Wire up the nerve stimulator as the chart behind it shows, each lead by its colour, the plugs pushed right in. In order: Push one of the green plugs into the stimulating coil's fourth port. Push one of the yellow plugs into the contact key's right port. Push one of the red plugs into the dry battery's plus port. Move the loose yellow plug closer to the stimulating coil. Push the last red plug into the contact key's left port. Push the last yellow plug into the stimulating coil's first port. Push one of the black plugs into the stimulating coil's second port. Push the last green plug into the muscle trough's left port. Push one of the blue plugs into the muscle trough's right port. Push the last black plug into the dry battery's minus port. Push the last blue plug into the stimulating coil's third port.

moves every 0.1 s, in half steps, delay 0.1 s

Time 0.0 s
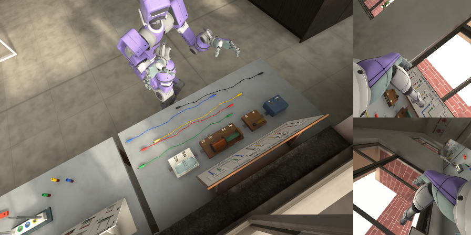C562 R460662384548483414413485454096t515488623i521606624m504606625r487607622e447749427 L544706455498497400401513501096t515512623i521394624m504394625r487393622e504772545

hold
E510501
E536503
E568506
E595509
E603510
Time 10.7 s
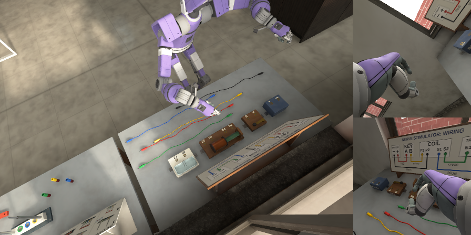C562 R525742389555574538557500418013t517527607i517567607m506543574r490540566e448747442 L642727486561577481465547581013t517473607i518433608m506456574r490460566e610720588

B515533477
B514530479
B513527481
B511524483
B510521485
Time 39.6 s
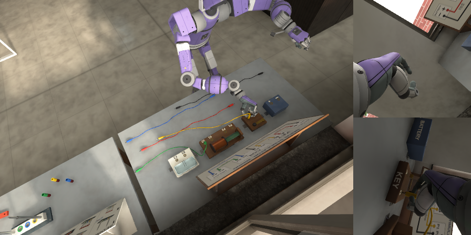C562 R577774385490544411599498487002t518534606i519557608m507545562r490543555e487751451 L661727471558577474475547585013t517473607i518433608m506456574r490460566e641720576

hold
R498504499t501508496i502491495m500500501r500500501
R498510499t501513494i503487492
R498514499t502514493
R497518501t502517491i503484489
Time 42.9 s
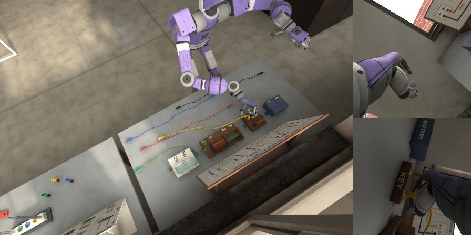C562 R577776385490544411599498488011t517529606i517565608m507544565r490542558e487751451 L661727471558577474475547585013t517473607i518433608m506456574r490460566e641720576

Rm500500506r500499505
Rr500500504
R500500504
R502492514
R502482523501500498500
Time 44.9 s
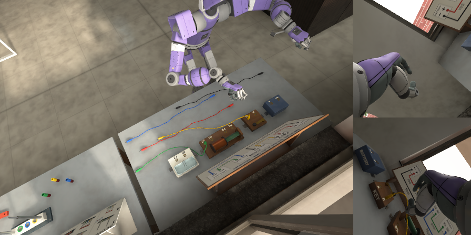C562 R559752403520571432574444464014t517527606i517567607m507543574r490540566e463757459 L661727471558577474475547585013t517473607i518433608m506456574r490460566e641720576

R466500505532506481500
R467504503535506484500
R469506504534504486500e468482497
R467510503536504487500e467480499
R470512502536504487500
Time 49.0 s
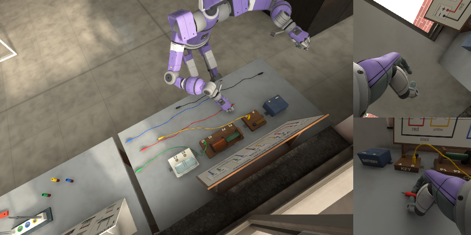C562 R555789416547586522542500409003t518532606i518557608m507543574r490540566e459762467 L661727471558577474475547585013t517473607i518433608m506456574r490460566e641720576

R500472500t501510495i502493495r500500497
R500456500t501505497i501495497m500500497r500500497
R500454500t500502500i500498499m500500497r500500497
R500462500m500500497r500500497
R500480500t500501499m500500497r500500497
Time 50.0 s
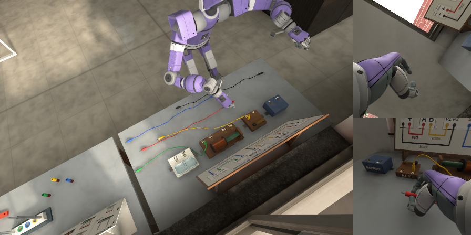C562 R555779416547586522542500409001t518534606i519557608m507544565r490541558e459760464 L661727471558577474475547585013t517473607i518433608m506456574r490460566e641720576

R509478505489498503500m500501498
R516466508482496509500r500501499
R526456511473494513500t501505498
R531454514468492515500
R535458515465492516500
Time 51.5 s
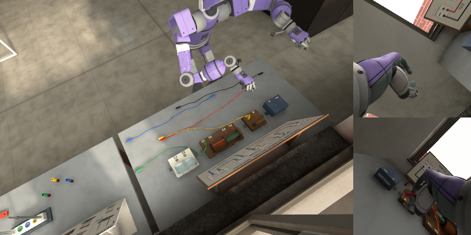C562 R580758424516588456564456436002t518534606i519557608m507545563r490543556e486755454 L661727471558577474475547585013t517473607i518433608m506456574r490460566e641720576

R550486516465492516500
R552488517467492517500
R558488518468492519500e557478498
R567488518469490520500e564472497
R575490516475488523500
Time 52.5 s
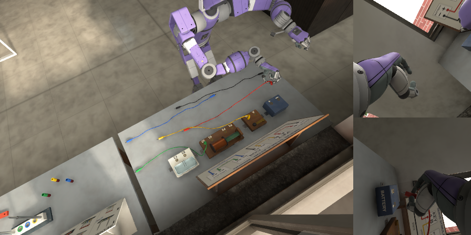C562 R616752429498561421590467472002t519534606i519556608m507545563r490543556e520742456 L661727471558577474475547585013t517473607i518433608m506456574r490460566e642720576

R534522441488486532500t501510495i502491494e528430485
R507526425489488530500t501511495i502490494e506448480
R479528418490488529500e481470475
R463526423493490523500e469492473
R462518438495492515500e465504476
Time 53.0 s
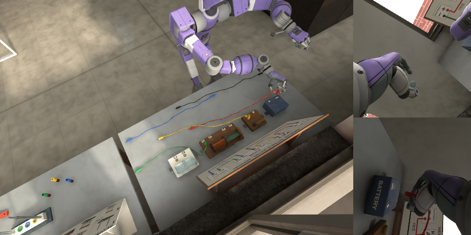C562 R620758413492550414598490485001t518534606i519556608m507545563r490543556e527726453 L661727471558577474475547585013t517473607i518433608m506456574r490460566e641720576

R473512460497496510500t501507497i501493496r500501499e474506485
R487504482t501504498i501495497
hold
R500500500
hold
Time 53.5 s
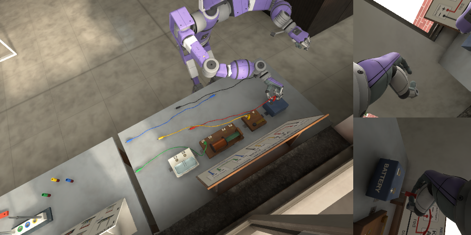C562 R615760405491548413599496487002t519534606i519556608m507545563r490544555e521727449 L661727471558577474475547585013t517473607i518433608m506456574r490460566e642720576

hold
R500506500498500504500
R500514500498500508500
R500520500498500508500
R502522501498500508500
R502520501
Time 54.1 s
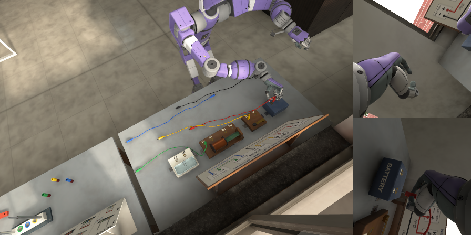C562 R615762405489547412599500487002t519534606i519556608m507545563r490544555e522727450 L661727471558577474475547585013t517473607i518433608m506456574r490460566e642720576

R500516500
R500512500
R500508500
hold
hold
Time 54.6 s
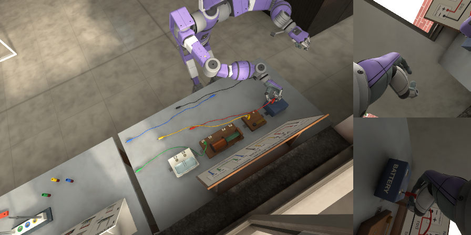C562 R615766405488546412599502487002t519534606i519556608m507545563r490544555e523729452 L661727471558577474475547585013t517473607i518433608m506456574r490460566e642720576

hold
R498506499t500506498i501494497r500499501
R498510499t501510495i502490494m500500501
R498514499t502514493i503487492
R498518499t502516491i503484490
R496520500t503519490i504482488
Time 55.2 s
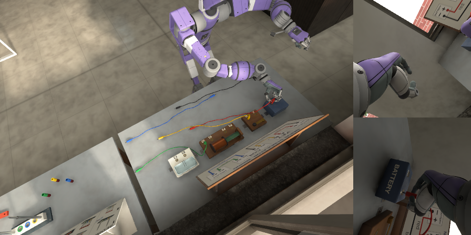C562 R615767405488546412599502488001t518535606i519556607m507545563r490543556e523729452 L661727471558577474475547585013t517473607i518433608m506456574r490460566e642720576

R496522498t503521488i505480485m500500499
R496524498t504523485i505477482
R496528498t505525483i506475480
R496530500t506526482i507474478
R494532499t505526481i506474479r500501499
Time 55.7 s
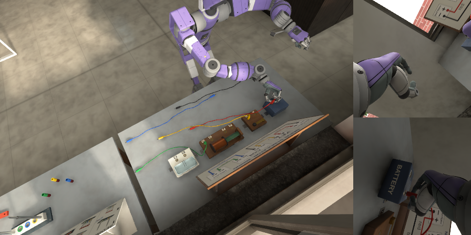C562 R615768405488545412599501487000t516536605i518557608m507545563r490543556e523731453 L660727471558577474475547585013t517473607i518433608m506456574r490460566e641720576

hold
hold
hold
R499514497
R499506497
R501500498
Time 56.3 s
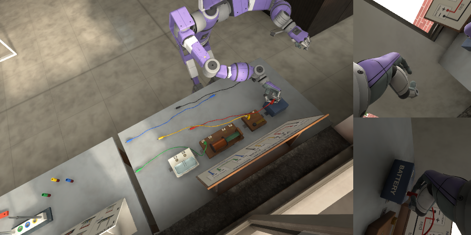C562 R614770405489546412599501488000t515537605i518558608m507545563r490544555e523731453 L660727471558577474475547585013t517473607i518433608m506456574r490460566e641720576

R501492498
hold
hold
hold
Rt502514492i503485491
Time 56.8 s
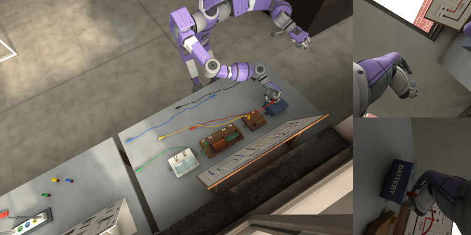C562 R615769405488546412599502487000t517537605i519557608m507545563r490544555e523731452 L661727471558577474475547585013t517473607i518433608m506456574r490460566e642720576

Rt499500500i500499500
R500496500t500499500i500501500
Rt500499500i500502500
Rt500498499i500502499
Rt499498499i500502499
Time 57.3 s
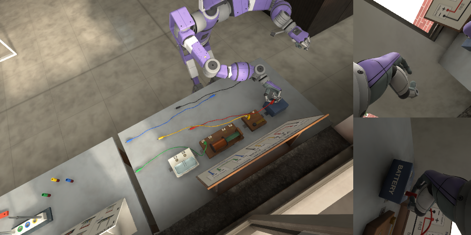C562 R615769405488546412599502487003t517534606i518559609m507545563r490544555e523731452 L661727471558577474475547585013t517473607i518433608m506456574r490460566e642720576

Rt499492501i499508499m500499504r500498504
Ri499507500m500499506r500499505
Rt500496500m500500506r500499505
Rt501499500m499500506r500499505
Rm499500505r500499505
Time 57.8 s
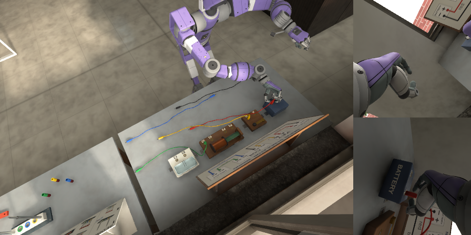C562 R615769405488546412599502487014t516527606i517567608m507544568r490542560e523731452 L661727471558577474475547585013t517473607i518433608m506456574r490460566e642720576

R501500503m500500504r500499504
R502496510
R502488519
R496472525e496484491 L495500497499502502500
R487450529 L483500489495502506500
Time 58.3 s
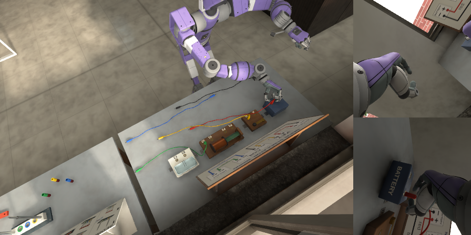C562 R615768407488546412599502487014t517526606i517567608m506544574r490541565e523731452 L661727471558577474475547585013t517473607i518433608m506456574r490460566e641720576

R472432528502504496500 L465500480489506512500
R452422523504508493500 L445502467484510519500
R433424513504512488500 L431502458481512524500
R415428504505514485500e432480461 L423504452478512529500
R406438495506516483500e424484464 L420504450477514531500
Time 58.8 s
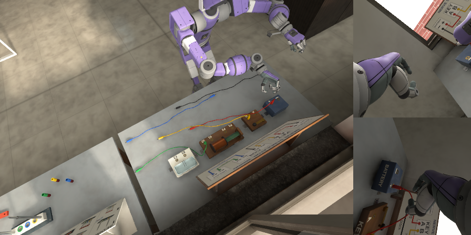C562 R606751414487548413599497484014t517526606i517567608m506544574r490541566e515725446 L650727465546580463474553581013t517473607i518433608m506456574r490460566e641726571

R400444489507516481500e420486468 L419504452476514530500
R397454486507518481500 L419504452477514528500
R392458483506518480500 L419508452477514528500
R393464481505518482500 L420508450478514529500
R392466479506518483500e406494490 L420508450478514529500
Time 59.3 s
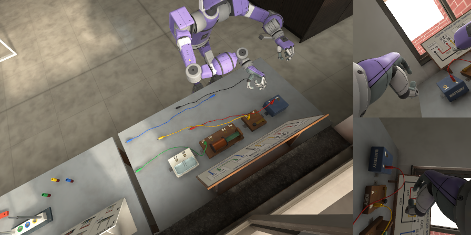C562 R581738412484555418594483470014t517526606i517567608m506544574r490541566e494723438 L628729451520579442469561573013t517473607i518433608m506456574r490460566e636741559

R391470476507518481500e403492496 L418510449484514532500
R391472476507516481500e400492503 L416512448493514532500
R392476474507516481500e398494511 L415510446502514530500
R390476473506518483500e397490517 L417508447512514529500
R393482472506518483500e396488523 L420510450519514530500
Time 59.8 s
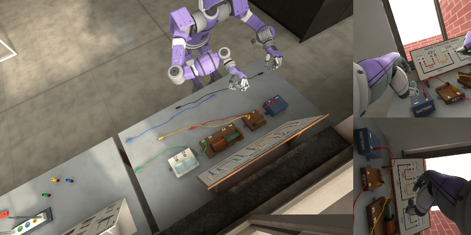C562 R553731406483563424585470456014t517526606i517567608m506544574r490541566e468722438 L606731438490574434460558571013t517473607i518433608m506456574r490460566e627753544

R393482472506516483500 L420512450521514529500
R389484471507516481500 L418514449524514528500
R390486469506516480500 L420514450524514528500
R393490468506516480500 L422518451526514529500
R392492465507516481500 L422520451526514529500e460486433
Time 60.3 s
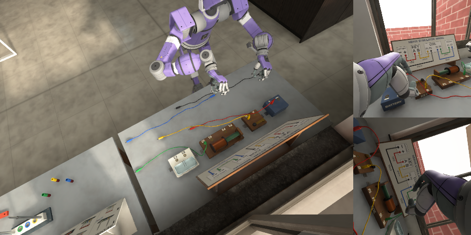C562 R525727399483570430572460443014t517526606i517567608m506544574r490541566e442718447 L584734425464579451458533585013t517473607i518433608m506456574r490460566e618753522

R395496464506516483500 L424524455524514528500
R402502464506516483500 L431528460523512525500
R421506466505512487500 L443530466519510521500
R445508472503508490500 L460524477512508515500e480496478
R469508482501506494500 L480518487506504510500e497494492
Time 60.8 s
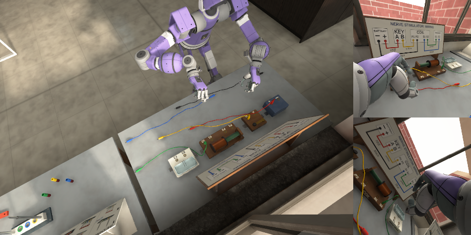C562 R500727391486576436557454432014t517526606i517567608m506544574r490541566e422709463 L565741415441576473464505593013t517473607i518433608m506456574r490460566e607750508

R488504494 L493508496
hold
L500500500500500500500
hold
hold
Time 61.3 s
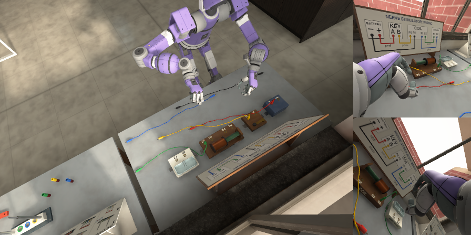C562 R496727388486577437554452430014t517526606i517567608m506544574r490541566e420708465 L562743414437574477466500594013t517473607i518433608m506456574r490460566e607750507

B500499500
B500496500
B499491500
B499486500
B498481501
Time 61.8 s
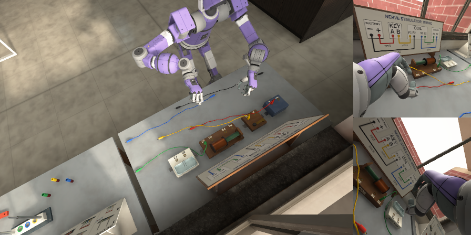C562 R495727388486576437554452430014t517526606i517567608m506544574r490541566e418708464 L561743413437574477466500594013t517473607i518433608m506456574r490460566e605749506

B498477501
B498473501
B498470500
B497467501
B497464501
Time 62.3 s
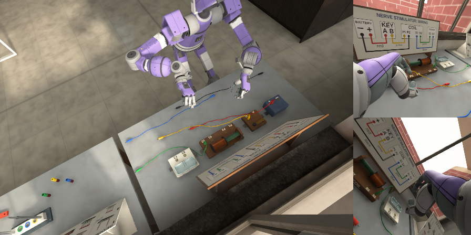C562 R484727383486576437554452430014t517526606i517567608m506544574r490541566e407708460 L550743409437574477466500594013t517473607i518433608m506456574r490460566e594749502

B497462501
B497461501
B496461501
B496460501
B497461501
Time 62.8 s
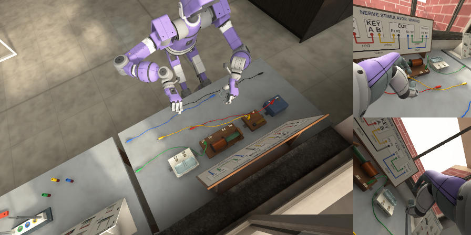C562 R466728376486576437554452431014t517526606i517567608m506544574r490541566e390708452 L532743401437574477465500594013t517473607i518433608m506456574r490460566e576749495

B497461501
B497463501
B497466500
B497468500
B498471501
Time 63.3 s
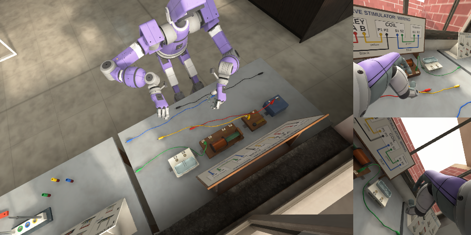C562 R449728368487576437554452431014t517526606i517567608m506544574r490541566e372708444 L515743394438574476465500594013t517473607i518433608m506456574r490460566e559749488

B498475501
B498480501
B498484500
B499489500
B500494500
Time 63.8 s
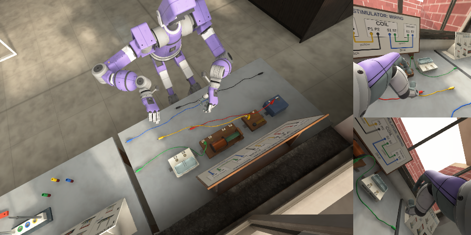C562 R438727364487576437554452431014t517526606i517567608m506544574r490541566e361708440 L504743390438574476465500594013t517473607i518433608m506456574r490460566e548749484

hold
hold
hold
hold
hold
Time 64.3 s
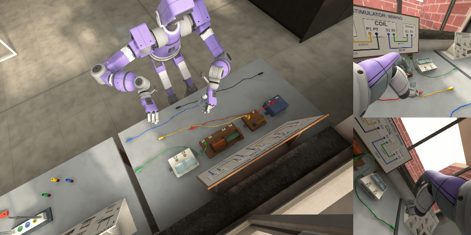C562 R437727363487576437554452431014t517526606i517567608m506544574r490541566e360708439 L503743389438574476465500594013t517473607i518433608m506456574r490460566e546749483

hold
hold
R494502499500500496500
R488506496501498489500
R479512493504496479500
R471518491506494471500
